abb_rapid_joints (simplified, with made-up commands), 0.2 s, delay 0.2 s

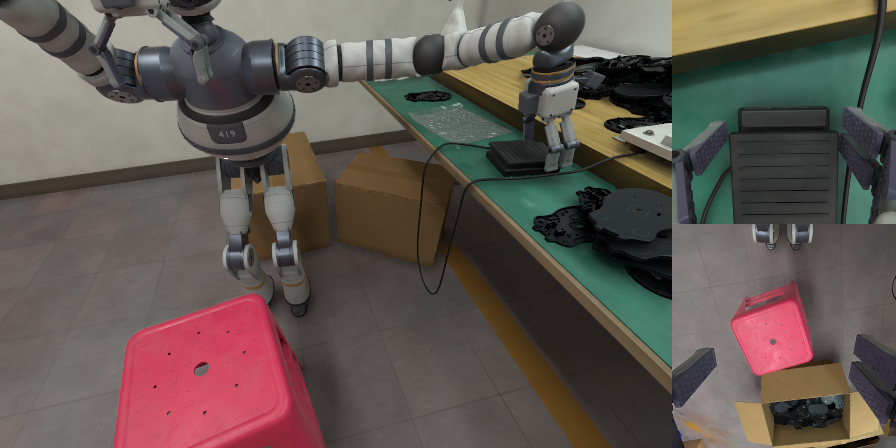R joints 158 9 89 79 -48 -103 75, 343 7 1046, 0 0 -100, 0 100 0, 120. L joints 164 90 59 67 -111 -101 -119, 301 700 859, 1 26 -97, 100 -3 0, 104. Torso joints 366. Camera 864 249 1174, -77 2 -64, 6 100 -4
T_ROB_R: MoveAbsJ [158.5,8.6,89.4,78.7,-47.6,-103.2,75.0], v10, fine, tool0;
T_ROB_R: g_MoveTo 120.0;
T_ROB_L: MoveAbsJ [164.0,89.7,59.4,67.2,-111.2,-100.9,-118.8], v10, fine, tool0;
T_ROB_L: g_MoveTo 103.9;
Set_torso [366.4];

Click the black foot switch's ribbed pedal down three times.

T_ROB_R: MoveAbsJ [158.9,8.6,89.2,78.5,-47.4,-103.3,74.8], v10, fine, tool0;
T_ROB_L: MoveAbsJ [148.4,82.9,71.2,48.6,-103.0,-99.4,-128.8], v400, fine, tool0;
Set_torso [365.3];
